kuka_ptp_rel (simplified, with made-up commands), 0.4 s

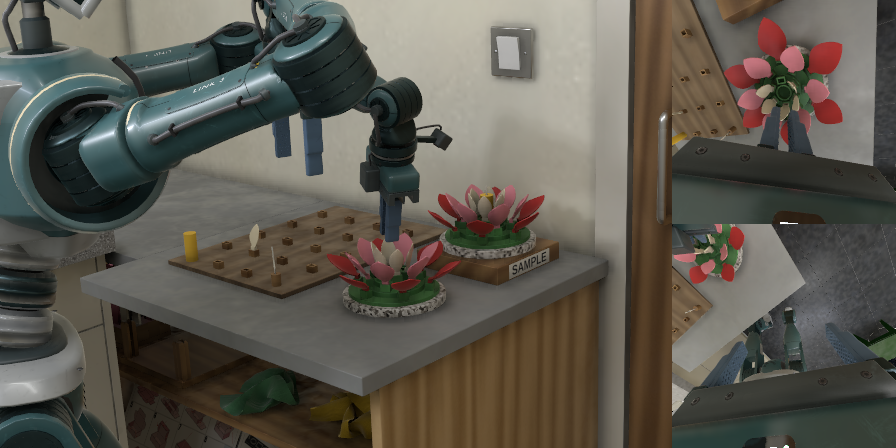R joints 116 45 -86 124 -62 98 -99, 322 -145 1148, 0 0 -100, 0 -100 0, 110. L joints 98 -1 -107 66 -83 91 -120, 505 -6 982, 2 24 -97, -9 -97 -24, 12. Torso joints 427. Base. Camera -133 -1489 1472, 34 90 -28, 93 -37 -6

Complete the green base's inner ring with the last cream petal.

R: PTP_REL {A1 0.00, A2 0.11, A3 0.02, A4 0.05, A5 0.00, A6 0.01, A7 -0.05}
L: PTP_REL {A1 3.04, A2 17.55, A3 -0.37, A4 15.29, A5 5.35, A6 2.43, A7 30.25}
L: GRIP(18.4)
